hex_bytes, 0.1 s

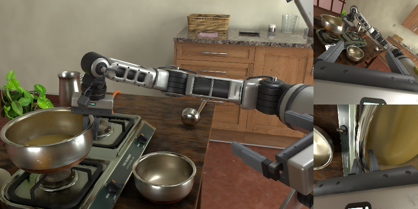R -189 428 848, -13 99 -1, -99 -13 -11, 16. L 183 241 487, -46 7 88, 85 -26 46, 110. Camera 614, 0 36 93, 100 -1 0

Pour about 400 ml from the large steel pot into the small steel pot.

800800800800800800FFD800800800800800800000
